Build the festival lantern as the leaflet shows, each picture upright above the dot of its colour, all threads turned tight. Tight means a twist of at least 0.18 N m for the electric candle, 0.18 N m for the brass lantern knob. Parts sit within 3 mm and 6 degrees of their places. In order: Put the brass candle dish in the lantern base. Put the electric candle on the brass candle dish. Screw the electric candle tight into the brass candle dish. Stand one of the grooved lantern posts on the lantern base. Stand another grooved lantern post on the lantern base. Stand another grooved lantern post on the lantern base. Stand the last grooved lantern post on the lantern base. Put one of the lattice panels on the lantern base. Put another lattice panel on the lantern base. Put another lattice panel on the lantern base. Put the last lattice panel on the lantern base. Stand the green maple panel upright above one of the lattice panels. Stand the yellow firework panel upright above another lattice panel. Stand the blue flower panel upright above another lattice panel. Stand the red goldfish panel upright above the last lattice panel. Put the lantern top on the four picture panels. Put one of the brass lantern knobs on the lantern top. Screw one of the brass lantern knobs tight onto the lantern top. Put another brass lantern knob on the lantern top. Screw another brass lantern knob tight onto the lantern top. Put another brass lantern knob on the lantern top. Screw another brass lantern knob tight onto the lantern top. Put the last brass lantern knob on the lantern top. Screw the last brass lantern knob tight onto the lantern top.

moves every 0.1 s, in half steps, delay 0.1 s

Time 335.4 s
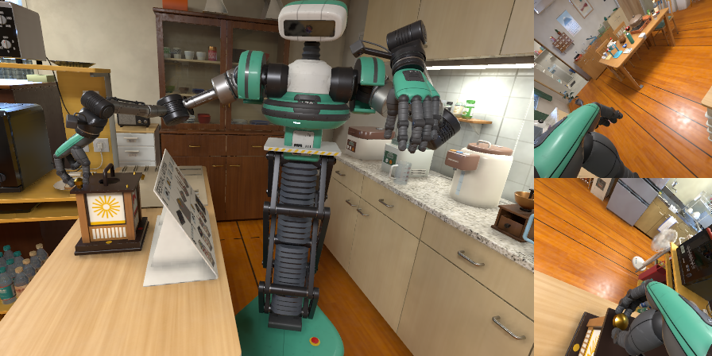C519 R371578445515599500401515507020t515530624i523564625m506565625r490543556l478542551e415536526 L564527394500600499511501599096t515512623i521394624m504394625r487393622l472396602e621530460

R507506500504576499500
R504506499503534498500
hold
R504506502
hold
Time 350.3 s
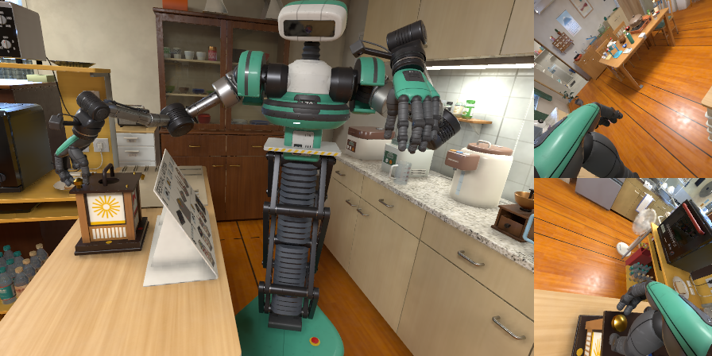C519 R370578445514599498404514523036t515521624i524572625m506572625r490540566l479539559e421543517 L564528394500600499511501599096t515512623i521394624m504394625r487393622l472396602e621530460

R500498500500452500500
R499498498500430500500
R501500497499410498500
R502500496499400498500
R503500498499396498500
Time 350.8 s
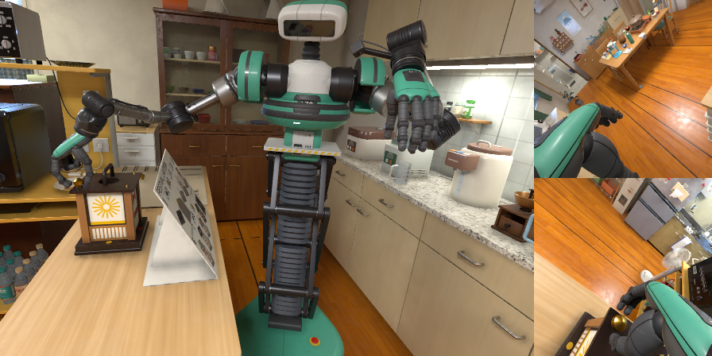C519 R370578445513599507407514467036t515521624i524572625m506572625r490540566l479539559e418542527 L564528394500600499511501599096t515512623i521394624m504394625r487393622l472396602e621530460

R505498497500396500500
R503498498498396501500
R503500498497396499500
R503500498499396498500
R504500499499396498500
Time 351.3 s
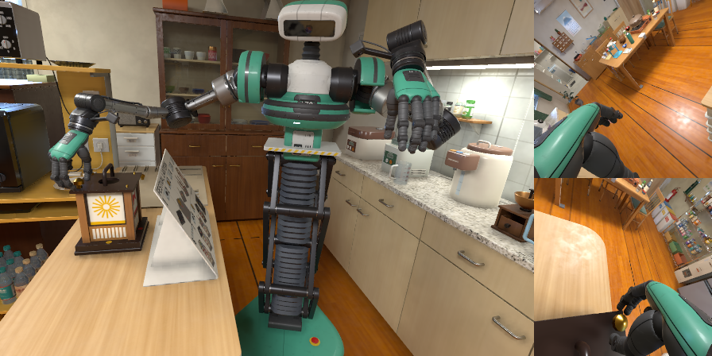C519 R371578444499599516478516404036t515521624i524572625m506572625r490540566l479539559e416538532 L564528394500600499511501599096t515512623i521394624m504394625r487393622l472396602e621530460

R506500501499396498500
R504500502499396498500
R504498502499396498500
R504498502499404498500
R504498502500420500500
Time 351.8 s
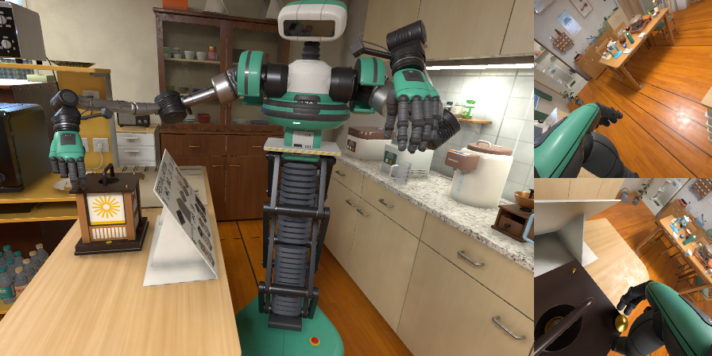C519 R371578445488599512556516419036t515521624i524572625m506572625r490540566l479539559e415533521 L564528394500600499511501599096t515512623i521394624m504394625r487393622l472396602e621530460

R501498502500442500500
R501498502500464500500
R501498502500482500500t500505500i500495500m500495500
Rt500510500i500490500m500490500
Rt500504500i500499500m500499500
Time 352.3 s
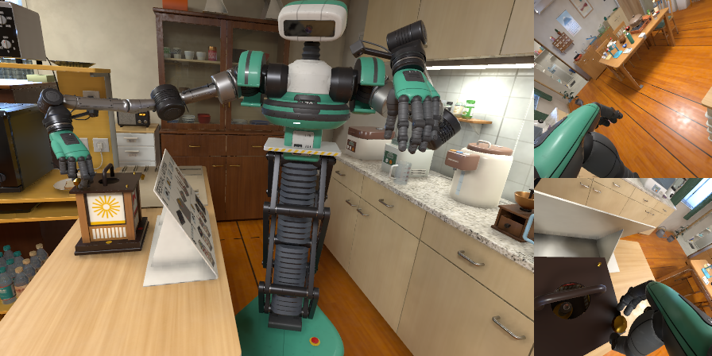C519 R371578445485599507582516445031t515524624i524570625m506570625r490540566l479539559e416528508 L564528394500600499511501599096t515512623i521394624m504394625r487393622l472396602e621530460

Rt501508498i500497499m500497499r500500498l500500498
Rt501511497i499496499m500496498r500500497l501500497
hold
Rr500500497l501501498
Rm500495499r500500497l500500498
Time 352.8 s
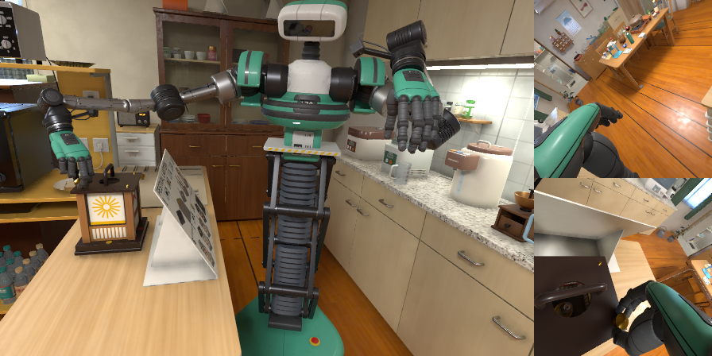C519 R371578445485599507582516445020t515530623i523565625m506566625r490540563l479540557e416528508 L564528394500600499511501599096t515512623i521394624m504394625r487393622l472396602e621530460

R500500500500506500500l500500498
R499500498500520500500t501509498r500500497l500500498
R497500499501548502500i500496499l500501498
R497502499501580502500
R497502499500604500500m500495498r500501498l500501498
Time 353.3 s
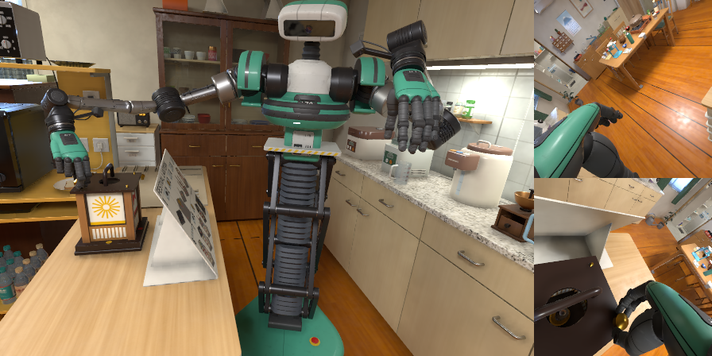C519 R371578445486599510567517428020t515530624i524565625m506566625r490540559l479540553e416530513 L564528394500600499511501599096t515512623i521394624m504394625r487393622l472396602e621530460

R496500498498614501500
R496500498500618500500e501520574
R496502498500618500500t502510498r499501499l500501499
R496502498500618500500
R497502499500618500500
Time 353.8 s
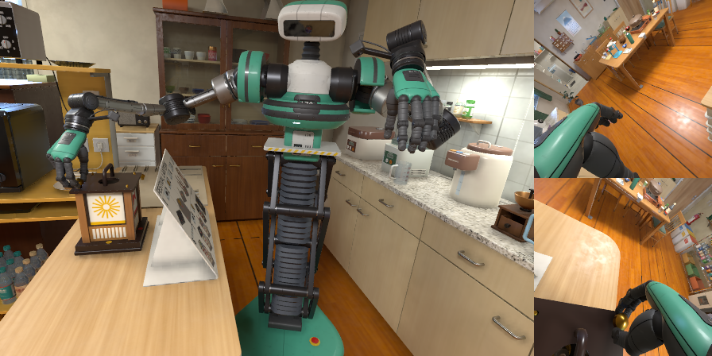C519 R371578444501599516475516404020t515530624i524564625m506565625r490541557l478542551e415536532 L564528394500600499511501599096t515512623i521394624m504394625r487393622l472396602e621530460

R497502502501618502500r500501499
R496502505501620502500
R496502505501620502500
R496502505503620501500
R496502505503620501500
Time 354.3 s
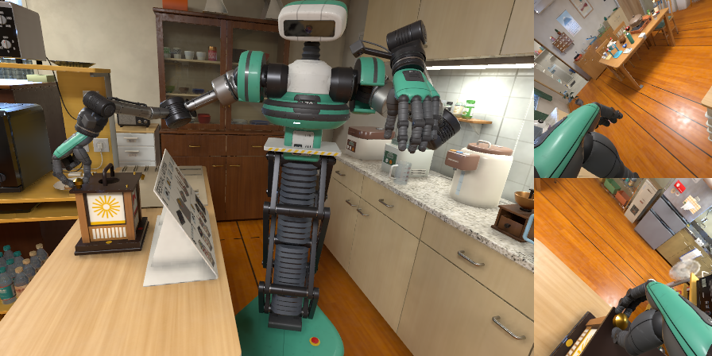C519 R371578445513599505405514473020t515530624i524564625m507566625r490542556l478542551e416539530 L564527394500600499511501599096t515512623i521394624m504394625r487393622l472396602e621530460

R499502506502620499500
R501500504503598501500
R502500503503554501500
hold
R501500502502502499500
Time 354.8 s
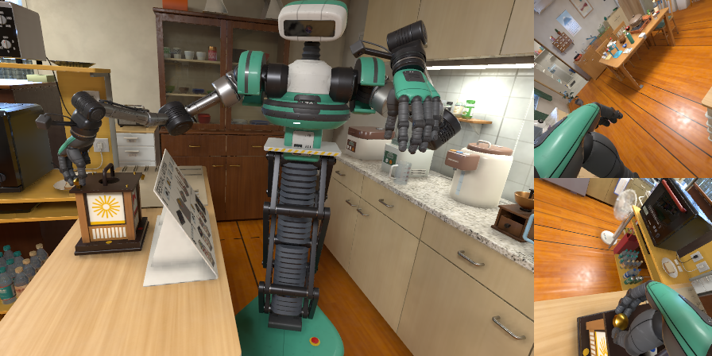C519 R370578446513599494413514547020t515530624i524564625m507566625r490542556l478542551e421542514 L564528394500600499511501599096t515512623i521394624m504394625r487393622l472396602e621530460

hold
hold
R500502500500492500500t501506499i500498500m500497500
R500502500500480500500t500501500i500499500m500499500
R500500500500460500500t500499500i500501500m500501500
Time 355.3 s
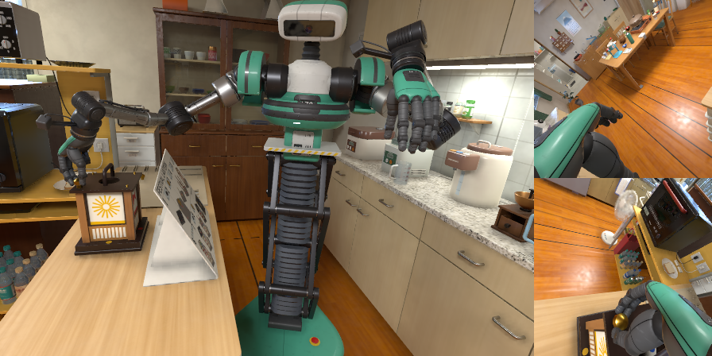C519 R370578446513599495411514544020t515530624i524565625m507566625r490542556l478542551e421542514 L564528394500600499511501599096t515512623i521394624m504394625r487393622l472396602e621530460

R499502498500440500500t500499500i500502500m500502500
R498500497500414500500t499498500i500503500m500503500
R499498496500392500500t500498500i500503500m500503500
R502496496499380498500t500494500i500505500m500505500r500498502l500499501
R504496495499378498500m500503500r500498506l501498505
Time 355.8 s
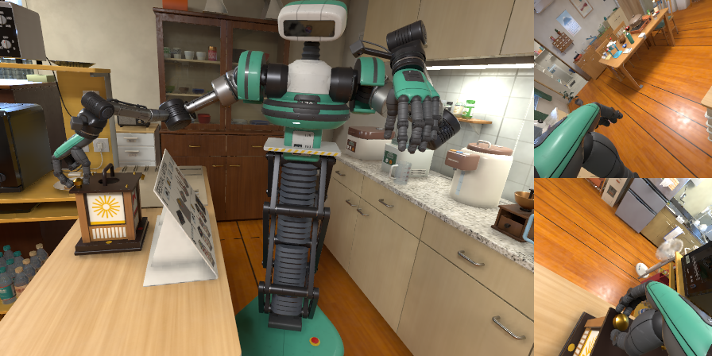C519 R370578445513599507404514476027t515526624i524568625m507569625r490542556l478542551e417540526 L564528394500600499511501599096t515512623i521394624m504394625r487393622l472396602e621530460

R504496495497380499500m500502500l500499503
R502498496497380499500l501498505
R503498498497378499500t500499500i500501500r500500502l500499504
R503498498499378498500r500500502
R504498499499380498500r500500502
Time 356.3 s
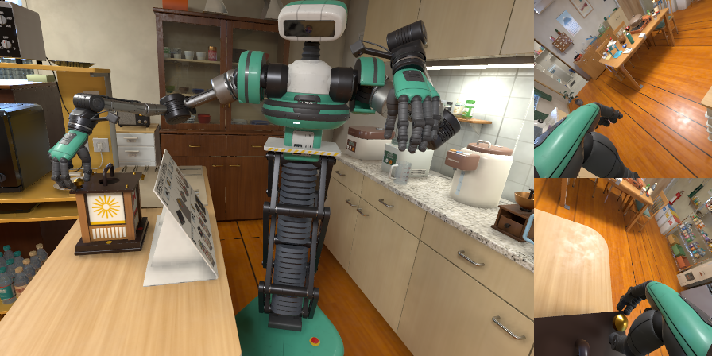C519 R371578445500599516475516404035t515522624i524572625m507572625r490540563l478539558e415536534 L564528394500600499511501599096t515512623i521394624m504394625r487393622l472396602e621530460

R503496501497380499500r500500502l501500501
R504498502497382499500r500500502
R504498502499386498500r500500502
R504498502499402498500l500500501
R504496502500422500500
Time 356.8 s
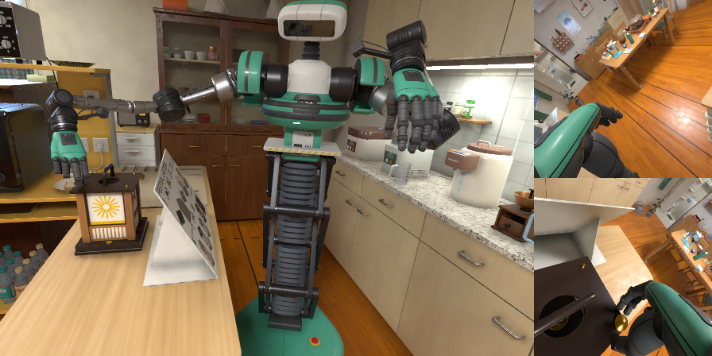C519 R371578445486599509568516429035t515521624i524572625m507572625r490540566l479539559e414531518 L564528394500600499511501599096t515512623i521394624m504394625r487393622l472396602e621530460

R502498503500450500500
R501498502500472500500t500503500i500498500m500498500
Rt500505500i500493500m500495500
R498500501501496502500t500505500i500496500
Rt500505500i500495500m500495500
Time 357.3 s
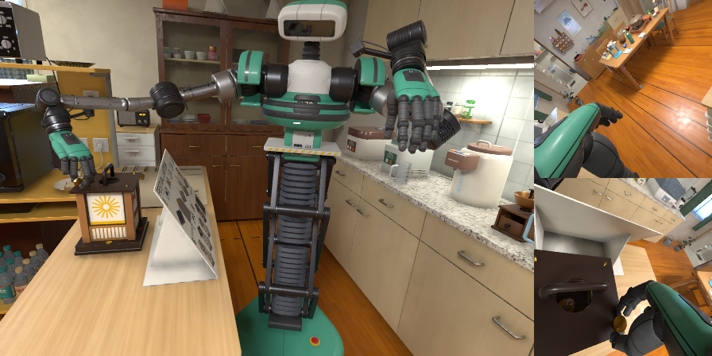C519 R371578446484599505587516454029t515525624i524568625m507569625r490540566l479539560e417526505 L564528394500600499511501599096t515512623i521394624m504394625r487393622l472396602e621530460

Rt500505500i500496500m500495500
Rt500501500i499500500m499500500
Rt500504499i499499500m500499500r500500499l500500499
Rt501509497i499498499m500497498r500500497l500500497
R500498500500502500500t501511497i500495499m500495498l501500497
R500500500500514500500r500500497
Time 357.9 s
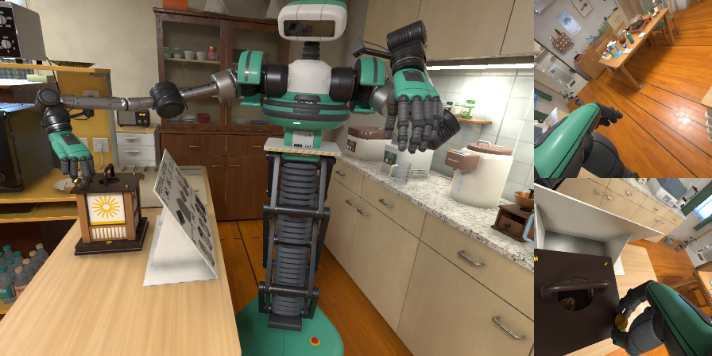C519 R371578446484599505587517454021t515530624i523565625m506565625r490540564l478539558e417526505 L564528394500600499511501599096t515512623i521394624m504394625r487393622l472396602e621530460

R500498500500528500500i499495499m500494499r500500497l501501498
R499500498500560500500t500506499i499497499m500496499l501500498
R498500497500588500500t501506499r500500497l500500498
R497500499500606500500t501507498r500500497l500500498
R497500499500610500500t502509498l500500498
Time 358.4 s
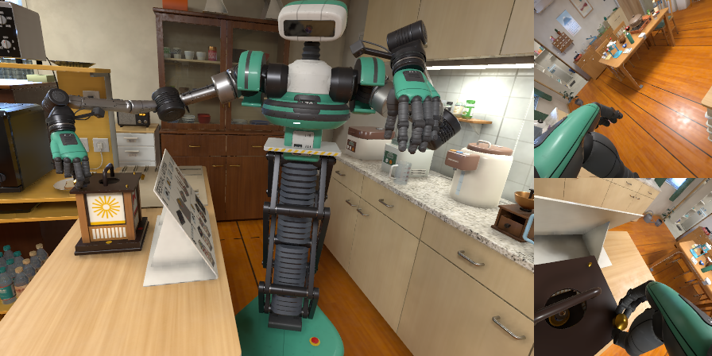C519 R371578445486598511564517425020t514529624i523564625m506565625r490540561l479540555e415531516 L564528394500600499511501599096t515512623i521394624m504394625r487393622l472396602e621530460

R496500498500610500500t502510497i500497499m500495498r500501497l500501498
R498500497498610501500t502511497i500496499l500501498
R498500497498610501500e503510541
R499500498500608500500i499496499r499501499l500501499
R497500499500610500500l500501499
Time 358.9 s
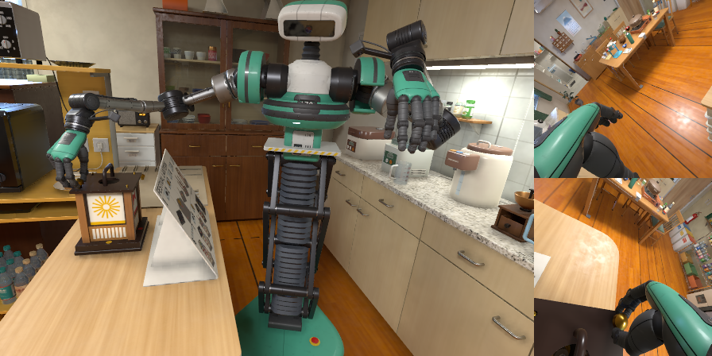C519 R371578444500599516475516405020t515530624i524564625m507565625r490541557l479541552e413533535 L564528394500600499511501599096t515512623i521394624m504394625r487393622l472396602e621530460

R497502502500610500500
R501504504502610499500r500502499
R503508505503610498500
R503508505504610499500
R502508503504610499500
